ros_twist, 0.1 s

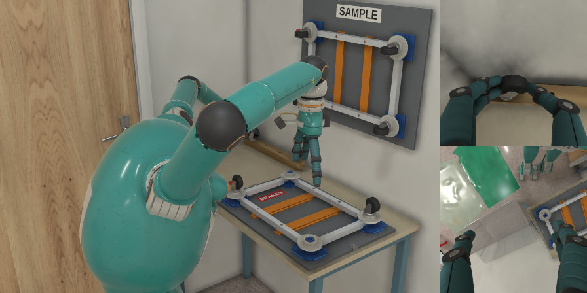R 366 -244 1191, 0 0 -100, 0 100 0, 126, tips 0 -75 146, 12 74 147, -12 74 147. L 415 848 880, 67 35 -65, 46 -89 -1, 40, tips 0 29 145, 12 -27 146, -12 -28 146. Base. Camera 55 -1303 1691, 9 92 -38, 99 -10 -3

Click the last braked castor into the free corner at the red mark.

right_twist: {linear: {x: 0.000, y: 0.000, z: 0.000}, angular: {x: 0.00, y: 0.00, z: 0.00}}
right_gripper: {position: 0.126}
right_thumb: {thumb_x: 0.000, thumb_y: 0.000, thumb_z: 0.000}
right_index: {index_x: 0.000, index_y: 0.000, index_z: 0.000}
right_middle: {middle_x: 0.000, middle_y: 0.000, middle_z: 0.000}
left_twist: {linear: {x: 0.000, y: 0.000, z: 0.000}, angular: {x: 0.00, y: 0.00, z: 0.00}}
left_gripper: {position: 0.024}
left_thumb: {thumb_x: 0.000, thumb_y: 0.000, thumb_z: 0.000}
left_index: {index_x: 0.000, index_y: 0.000, index_z: 0.000}
left_middle: {middle_x: 0.000, middle_y: 0.000, middle_z: 0.000}
cmd_vel: {linear: {x: 0.000, y: 0.000}, angular: {z: 0.00}}
